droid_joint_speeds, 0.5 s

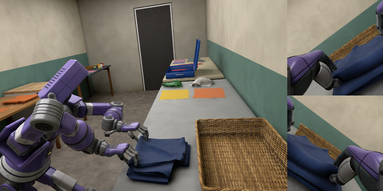R joints 165 21 -147 134 -164 78 -39, 565 -93 60, 59 0 -81, 81 1 59, 17, tips 15 30 125, 21 62 126, 4 63 125, -12 62 122. L joints 104 48 -80 135 2 -87 83, 563 109 60, 59 1 -81, -81 0 -59, 18, tips 15 -30 124, 21 -63 125, 4 -63 125, -12 -64 121. Torso joints 252. Base. Camera 843 -858 608, -24 93 -28, 97 21 -12

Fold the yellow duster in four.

[0.02, 0.01, 0.00, -0.02, 0.01, -0.04, -0.02, 0.69, 0.001, 0.001, 0.001, 0.000, 0.005, 0.000, 0.000, 0.003, 0.000, 0.000, 0.005, 0.000, 0.02, 0.00, 0.02, -0.02, 0.03, 0.02, -0.02, 0.67, 0.000, 0.003, -0.001, 0.000, -0.006, -0.001, 0.000, -0.004, -0.001, 0.000, -0.007, -0.001, 0.000, 0.000, 0.000, 0.000]
